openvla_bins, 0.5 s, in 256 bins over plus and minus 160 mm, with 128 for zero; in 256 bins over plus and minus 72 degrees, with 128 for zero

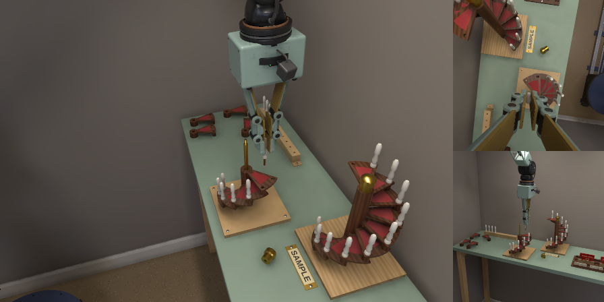R 86 -20 691, 8 77 64, -96 23 -16, 8. Base. Camera 652, -7 -77 -63

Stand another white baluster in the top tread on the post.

122 157 115 128 128 128 0 128 128 128
